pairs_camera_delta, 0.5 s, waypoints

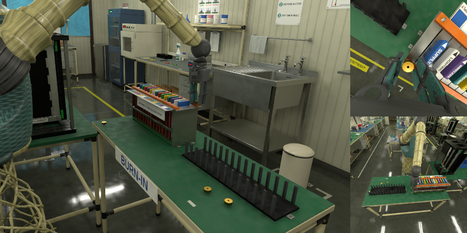R 103 -78 1265, -4 95 32, -78 -23 58, 32. Base. Camera 538, 4 -95 -32

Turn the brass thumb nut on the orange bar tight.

position x=+1 y=-11 z=-4 rotation rx=+0.9 ry=-38.1 rz=-13.0 | base forward=+0 left=+0 turn_left=+0.0
